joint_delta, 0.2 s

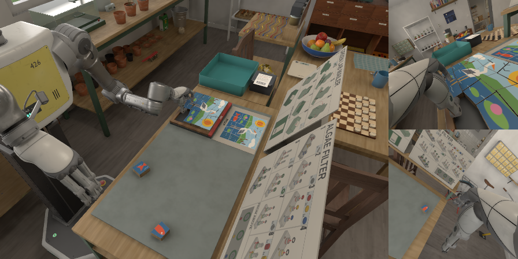R joints 73 66 -38 129 -107 102 -108, 486 -177 342, 0 0 -100, 100 0 0, 104, tips 9 -10 133, 25 112 135, 7 113 135, -11 113 131. L joints -10 26 -6 124 -29 -101 91, 416 512 43, 25 24 -94, -7 -96 -26, 29, tips 15 -19 123, 17 -80 124, 7 -49 68, -12 -47 60. Torso joints 771. Base. Camera 874 -339 835, -32 63 -70, 89 46 1

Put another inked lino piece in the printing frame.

R499500500500499499500500 L497500493494487507508485t501487498i502513497m500501501r500500500 B500500500
